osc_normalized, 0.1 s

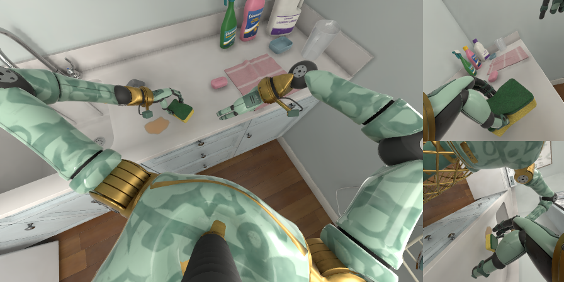R 382 54 181, 26 36 -90, -73 69 6, 76, tips 13 -5 104, 18 84 105, 3 84 105. L 384 282 96, 11 -31 -94, -95 24 -19, 45, tips 13 -10 104, 18 -68 105, 4 -68 106. Camera 111 25 564, 36 14 -92, 36 -93 0

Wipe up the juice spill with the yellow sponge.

[0.000, 0.000, 0.000, 0.000, 0.000, 0.000, -0.91, 0.000, 0.000, 0.000, 0.000, 0.000, 0.000, 0.000, 0.000, 0.000, -0.033, 0.081, -0.020, -0.008, 0.024, 0.110, 0.27, 0.000, 0.000, 0.000, 0.000, 0.000, 0.000, 0.000, 0.000, 0.000]
